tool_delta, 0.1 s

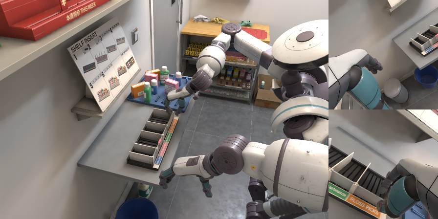R 51 867 1118, -8 100 2, -95 -8 30, 18, tips 21 39 153, 30 77 155, 6 77 154. L 75 710 512, 0 100 0, 95 0 -33, 119, tips 22 14 152, 30 -130 154, 6 -130 154. Base. Camera 972, 0 61 80, 100 0 0

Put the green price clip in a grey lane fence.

R441497499500500501500t500500500i500499500m500500500 L500500500500500500500 B500500500
